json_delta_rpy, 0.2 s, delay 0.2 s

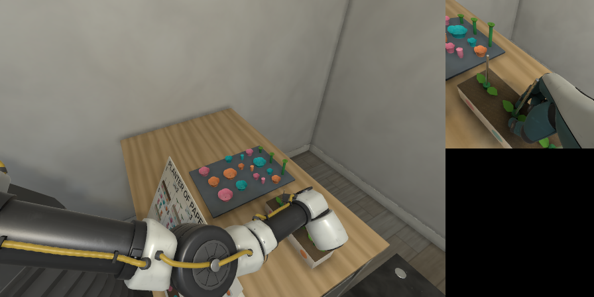R 440 -602 64, 13 32 -94, 93 -38 0, 9, tips 16 29 124, 16 63 125, 6 44 72, -10 40 64, -21 39 58. Base. Camera 7 -519 697, 72 28 -63, 32 -95 -5

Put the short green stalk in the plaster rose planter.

{"arm": {"position": {"x": -0.2, "y": -0.5, "z": 33.7}, "grip": 0.11, "thumb": {"thumb_x": 0.7, "thumb_y": 1.8, "thumb_z": -0.7}, "index": {"index_x": 0.2, "index_y": -1.6, "index_z": -0.2}, "middle": {"middle_x": 0.1, "middle_y": 0.1, "middle_z": 1.4}, "ring": {"ring_x": 0.0, "ring_y": -0.1, "ring_z": 2.1}, "little": {"little_x": -0.2, "little_y": 0.0, "little_z": 2.1}}}
